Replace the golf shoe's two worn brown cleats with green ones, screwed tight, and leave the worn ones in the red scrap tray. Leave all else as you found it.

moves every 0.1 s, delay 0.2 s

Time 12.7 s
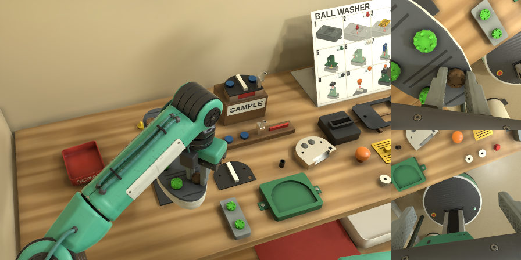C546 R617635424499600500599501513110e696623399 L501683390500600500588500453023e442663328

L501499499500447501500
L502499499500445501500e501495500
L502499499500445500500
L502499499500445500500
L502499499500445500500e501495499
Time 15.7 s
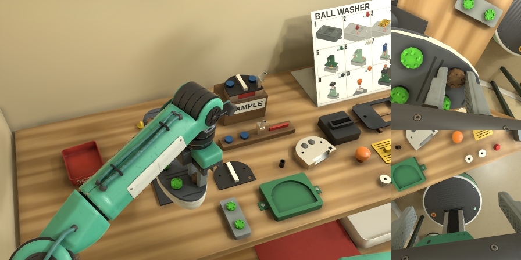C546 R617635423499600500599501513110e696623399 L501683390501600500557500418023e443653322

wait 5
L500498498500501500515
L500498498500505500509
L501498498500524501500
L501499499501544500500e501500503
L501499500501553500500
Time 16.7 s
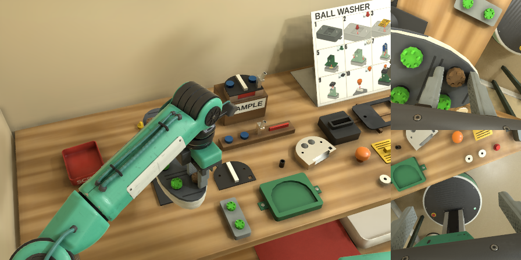C546 R617635423499600500599501513110e696623399 L501683390500600500551499414032e443653322

L501499499500554500500
L501499499500554500500
L501499499500554500500e500502503
L501499499500554500500
L501499499500554500500
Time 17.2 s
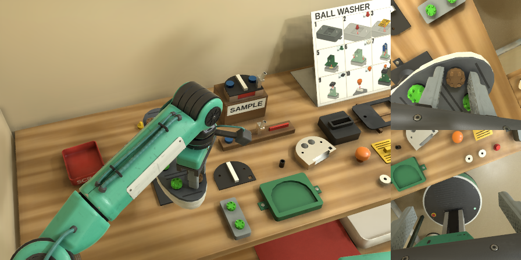C546 R617635424499600500599501513110e696623399 L501683390500600500456500410032e442655323

L501499500501554500500e500503503
L501499500501554500500
L501499499500554501500
L501499499500554501500e500501503
L501499499500554500500
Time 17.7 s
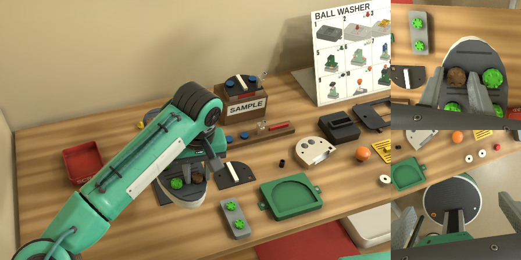C546 R617635423499600500599501513110e696623399 L501683390500600500400500491032e442657324

L501498498500554500500
L501499499500554500500e500502503
L501499499500554500500
L501499499501554500500
L501499499501554500500e500502501
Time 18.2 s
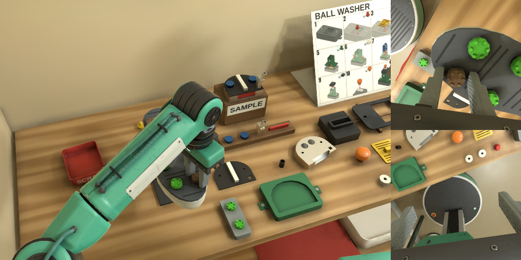C546 R617635423499600500599501513110e696622399 L501683390500600500440500580032e442658325

L501499499500555501500
L502498499500555501500
L502499500500554500500
L501499499500554500500e500502502
L501499499500554500500
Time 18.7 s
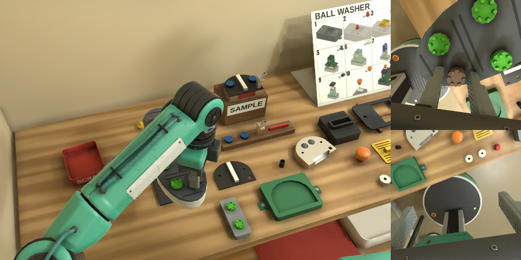C546 R617635424499600500599501513110e696623399 L501683390500600500537500593032e442660326

L501499499501554500500
L501499499501554500500e500503502
L501499499500554500500
L501499499500554500500
L501499499500550500500e500500501
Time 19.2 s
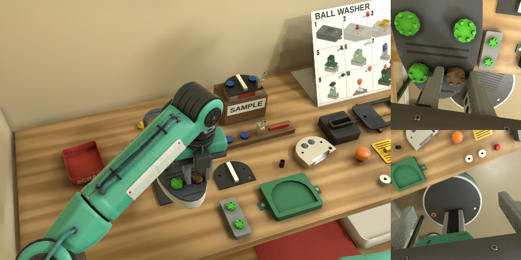C546 R617635424499600500599501513110e696623399 L501683390500600500599500517032e442662327

L501499499500533500500
L501499499500513500468
hold
L501499499500495500500
L501499499500475500500
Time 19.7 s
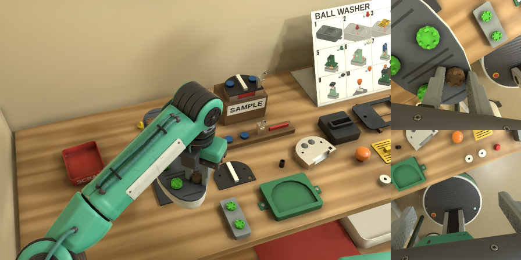C546 R617635423499600500599501513110e696623399 L501683390500600500591500458024e442662327

L501499499500456500500
L501499499500447500500
L501499499500446501500e501494499
L501499499500446501500
L501499499500445500500
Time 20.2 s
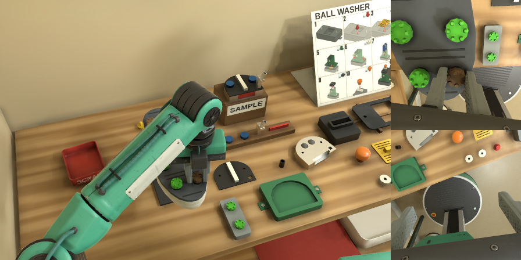C546 R617635423499600500599501513110e696623399 L501683390501600500598499522023e441662327

L501499499500445500500
L501499499500446500500
L501499499500446500500e502494500
L501498499499445500500
L501498499499445500500
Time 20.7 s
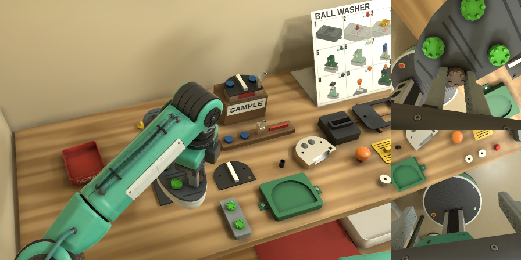C546 R617635424499600500599501513110e696623399 L501683390500600501532499595023e442661326

L501498499500446500500
L501498499500446500500e501495499
L501498499499446500500
L501498499500446500500
L501498499500445500500e501495499
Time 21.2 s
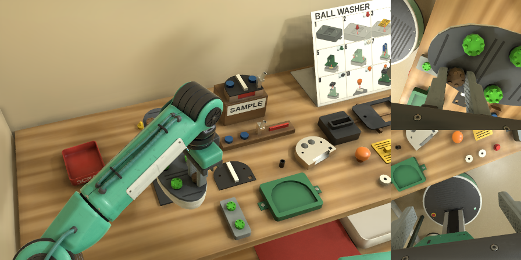C546 R617635424499600500599501513110e696623399 L501683390500600500436500576023e442659325

L501498499500445499500
L501498499500446500500
L501498499500446500500e501495499
L501498499500445499500
L501498499500445499500
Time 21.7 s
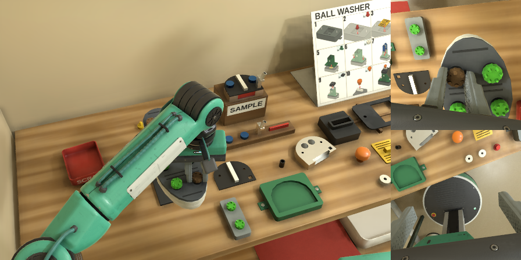C546 R617635424499600500599501513110e696623399 L501683390499600500401499485023e442657324

L501498499500446500500
L501498499500446500500e501495499
L501498499500446500500
L501498499501445500500
L501498499501445500500e501495498
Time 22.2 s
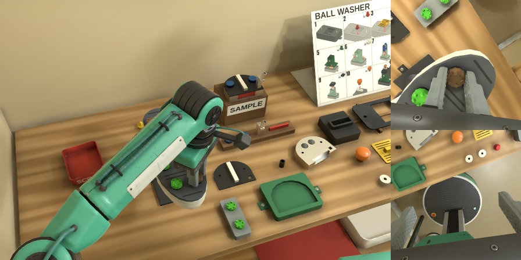C546 R617635424499600500599501513110e696623399 L501683390500600499462499408023e442655323

L501498499500446500500
L501498499500450500500
L501498499500468500500
hold
hold
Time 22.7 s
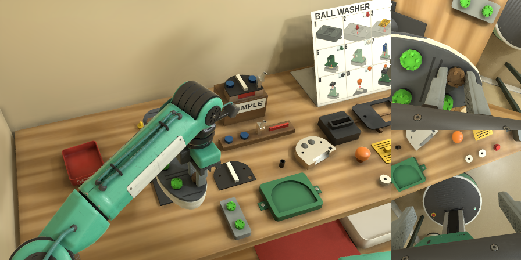C546 R617635424499600500599501513110e696622399 L501683390500600499554499416023e443653322

hold
L501498499501501500514
L501498499501506500509
L501499499500524500500e501498501
L501500499500543500500
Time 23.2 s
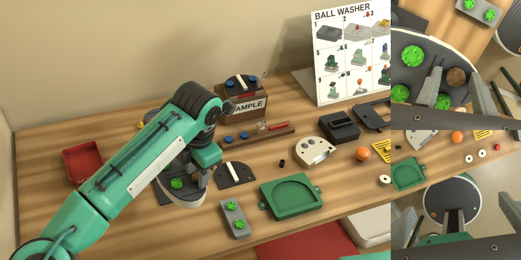C546 R617635424499600500599501513110e696622399 L501682390500600500556500417037e443653322

L502499499500552500500
L501499499500554501500
L501499499500555501500e500501503
L501499499500554500500
L501499499500554500500
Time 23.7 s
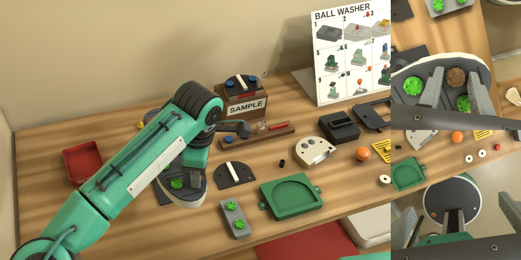C546 R617635424499600500599501513110e696623399 L501683390500600500475500403032e442655323

L501500499500554500500
L501499499500554500500e500501502
L501499499500554500500
L501499499500554500500
L501499499500554500500
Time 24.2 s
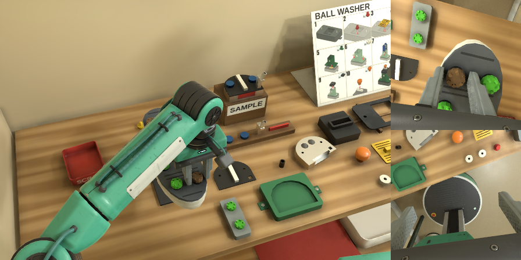C546 R617635424499600500599501513110e696623399 L501683390500600500404500471032e442656324

L501499500500554500500e500500502
L501499499500554500500
L501499499501554500500
L501499499501555500500
L501499499500555500500e500501502
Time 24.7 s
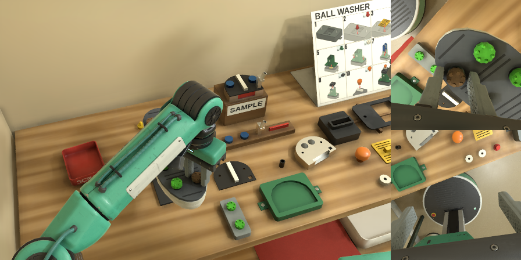C546 R617635423499600500599501513110e696623399 L501683390500600500425500566032e442658325

L501499499500554501500
L502499499500554500500
L502500499500554500500
L501499499501554500500e500503502
L501499499501554500500
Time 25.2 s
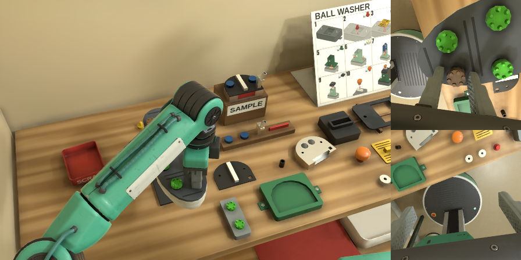C546 R617635423499600500599501513110e696623399 L501683390500600500518500598032e442660326

L501499499500554500500
L501499499500554500500e500501502
L501499500501554500500
L501499499501554500500
L501499499500554500500
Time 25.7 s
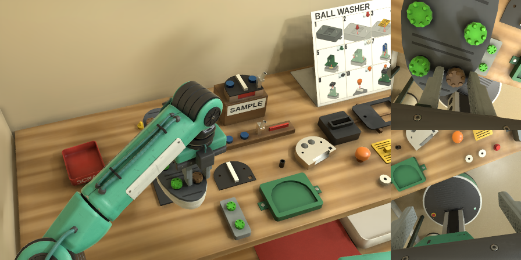C546 R617635424499600500599501513110e696623399 L501683390500600500593500537032e442661327

L501499499500551500500e500501502
L501499499500533500500
L501499499501513501468
L501499499500502501500
L501499499500494500500
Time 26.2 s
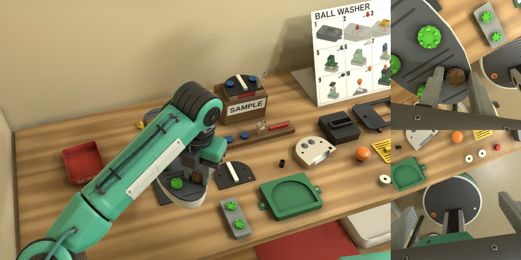C546 R617635423499600500599501513110e696622399 L501683390500600500591499458032e442663328

L501499499500476500500
L501499499500457500500
L501499499500448500500e501495499
L501499499500447500500
L501499499500447500500
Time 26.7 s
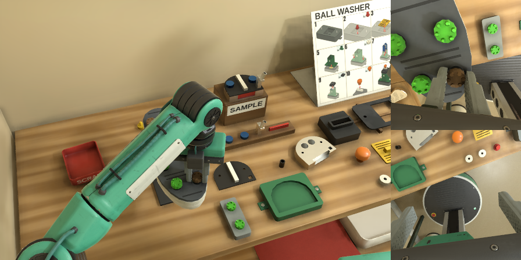C546 R617635423499600500599501513110e696623399 L501683390500600500600500501023e442663327

L501499499500447500500
L501499499500446500500e501495499
L501498499500446500500
L501498499500447500500
L501498499500447500500
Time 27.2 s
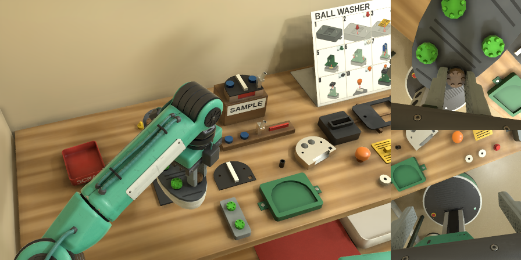C546 R617635424499600500599501513110e696623399 L501683390500600500553500585023e442661326

L501498499500447500500e501495499
L501498499500447500500
L501498499500446500500
L501498499500446500500
L501498499500447500500e501495499
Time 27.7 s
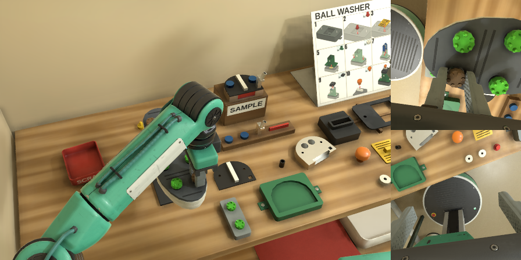C546 R617635424499600500599501513110e696623399 L501683390500600500457500590023e442659325

L501498499500447500500
L501498499500447500500
L501498499500447500500e501495499
L501498499500447500500
L501498499500446500500
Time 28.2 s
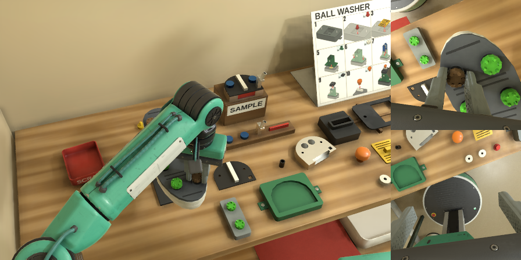C546 R617635424499600500599501513110e696623399 L501683390500600500401500512023e442658325

L501497499500446500500
L501497499500447500500e501494498
L501497499500447500500
L501496499500447500500
L501496499500447500500
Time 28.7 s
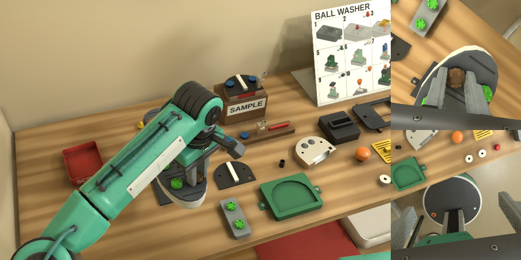C546 R617635424499600500599501513110e696623399 L501683390500600499437500423023e442655324

L502496499500450500500e501494499
L502498499500469500500e501494499
L501499499500489500500
hold
hold
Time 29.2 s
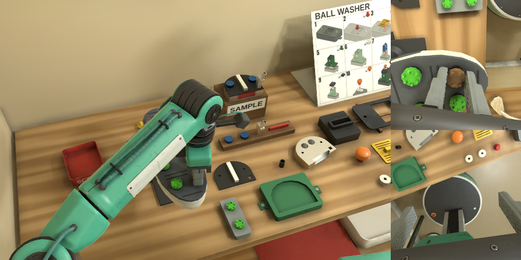C546 R617635423499600500599501513110e696622399 L501682390501600500509500400023e443653323

hold
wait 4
L502494499500497501500
L501488499500493501500
L495481503500489500500
L488478508501485500500
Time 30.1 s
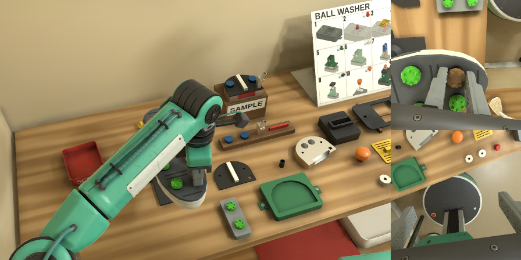C546 R617635423499600500599501513110e696622399 L501681390500600499511499401023e443653323

L476483515501484500500
L466490521500484500500
L459495525500484500500
L457498527500484501500e501499504
L456499527500484501500e502497505
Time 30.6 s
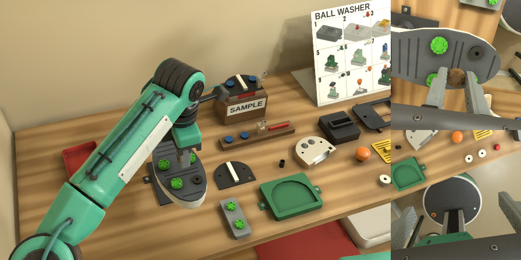C546 R617635423499600500599501513110e696622399 L491673396501600500537499407023e443651323

L456498527501485501500e503496508
L456499527501485501500
L456499527501484501500
L456500527501484501500
L456500527500484501500
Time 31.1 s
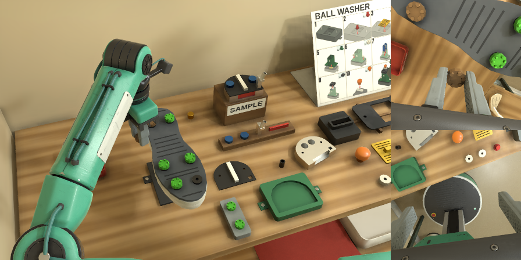C546 R617635423499600500599501513110e696623399 L466673411501600499562499422023e444651327

L456502527500484501500
L457505527501484502500e510492524
L458510527501484502500e511494526
L459515526501484501500e511499530
L462524524501484501500e510504531
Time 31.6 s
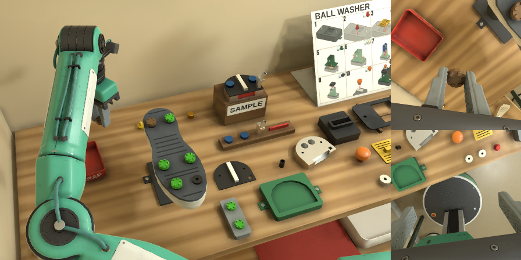C546 R617635424499600500599501513110e696623399 L442674425501600499583499444023e448648337

L465531521501484501500e510507527
L472537517500484501500e508513525
L478542514500485501500e506518520
L484546510501485501500
L490545507501484501500
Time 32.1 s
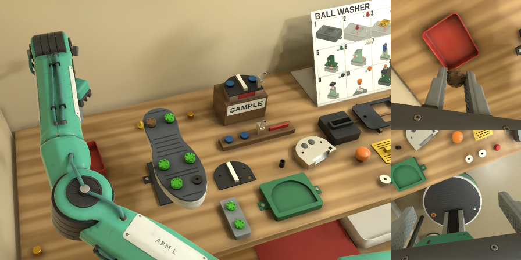C546 R617635424499600500599501513110e696623399 L422689437501600499596499472023e453650351

L496539503501484501500
L499531501500485500500
L500522499500487500500
L501514499500491500500
L501506499500495500500
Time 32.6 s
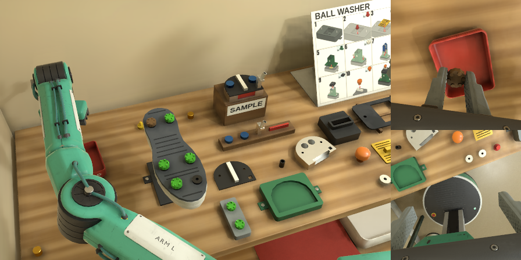C546 R617635423499600500599501513110e697623399 L416711441500600500600500501023e452660354

hold
L502498499
hold
L501499499
L501505498
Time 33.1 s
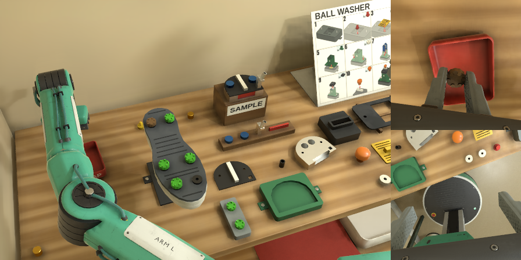C546 R617635424499600500599501513110e697623399 L416715441500600500599500510023e451662354

L502512497e500502499
L502519496
L502523496
L501523497501500500500
L501519498
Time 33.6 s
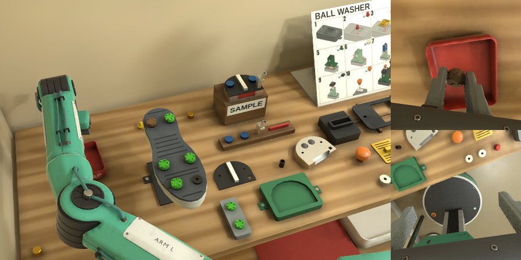C546 R617635423499600500599501513110e696622399 L417721440500600500600500510023e451663353

L501512499
L501506499
hold
hold
hold
